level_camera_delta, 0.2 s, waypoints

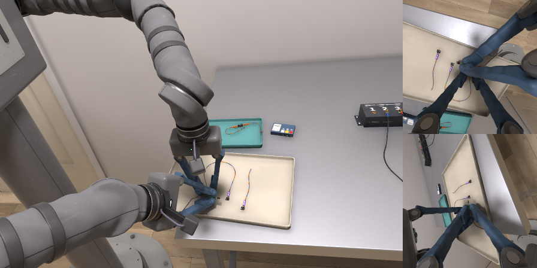R -67 520 439, 54 65 54, -26 74 -62, 1. L -71 527 472, 0 100 0, -100 0 10, 13. Camera 548, -10 61 78, 99 15 0

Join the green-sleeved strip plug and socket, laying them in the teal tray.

R500505500500500500499 L500501500
